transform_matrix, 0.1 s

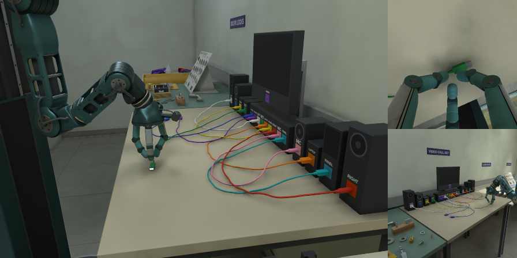R 366 38 887, 2 -4 -100, -61 -79 2, 16, tips 0 -16 153, 15 9 152, -14 8 152. Base. Camera 694 -684 1210, -25 92 -30, 97 25 -3
matrix: 0.794 -0.608 0.017 0.366 -0.607 -0.794 -0.039 0.038 0.038 0.021 -0.999 0.887; gripper: 0.016; thumb: 0.000 -0.016 0.153; index: 0.015 0.009 0.152; middle: -0.014 0.008 0.152
base: 0.000 0.000 0.000

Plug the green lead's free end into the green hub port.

matrix: 0.794 -0.607 0.018 0.366 -0.606 -0.794 -0.039 0.038 0.038 0.020 -0.999 0.887; gripper: 0.021; index: 0.022 0.013 0.152
